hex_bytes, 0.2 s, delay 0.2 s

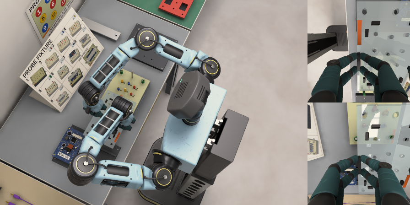R -205 1521 543, 0 100 0, 90 0 -43, 1, tips 18 -7 130, 19 10 131, -19 10 131, -19 -7 131. L -74 1521 483, 0 100 0, -90 0 43, 1, tips 19 8 130, 19 -9 131, -19 -9 131, -19 8 131. Base. Camera 1672, 4 93 36, 100 -4 0

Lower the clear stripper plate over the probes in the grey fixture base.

8127FC801800800800FFF8007F28118008008008008008008008008007EE804800800800800FFF80080080080080080080080080080080080084B5A0800
